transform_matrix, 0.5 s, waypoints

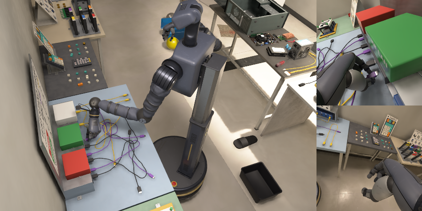R 367 -398 294, -9 18 -98, 90 43 0, 16, tips 15 25 125, 15 69 126, 7 43 74, -10 40 66, -22 39 60. L 430 484 52, 22 34 -92, 78 -62 -4, 1, tips 16 -39 124, 15 -64 125, 7 -45 62, -10 -43 56, -22 -42 50. Base. Camera -358 1142 1423, 30 -60 -74, -87 -49 5
right matrix: -0.423 0.902 -0.086 0.367 0.885 0.431 0.176 -0.398 0.196 -0.002 -0.981 0.294; gripper: 0.016; thumb: 0.015 0.025 0.125; index: 0.015 0.069 0.126; middle: 0.007 0.043 0.074; ring: -0.010 0.040 0.066; little: -0.022 0.039 0.060
left matrix: 0.585 0.781 0.216 0.430 0.706 -0.622 0.337 0.484 0.398 -0.045 -0.916 0.052; gripper: 0.001; thumb: 0.016 -0.039 0.124; index: 0.015 -0.064 0.125; middle: 0.007 -0.045 0.062; ring: -0.010 -0.043 0.056; little: -0.022 -0.042 0.050
base: 0.000 0.000 0.000

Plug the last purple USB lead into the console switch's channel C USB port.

right gripper: 0.015; thumb: 0.015 0.025 0.124; little: -0.021 0.039 0.059
left matrix: 0.584 0.782 0.216 0.432 0.707 -0.621 0.338 0.485 0.398 -0.045 -0.916 0.050; gripper: 0.000; thumb: 0.017 -0.054 0.118; index: 0.017 -0.050 0.120; ring: -0.010 -0.042 0.056
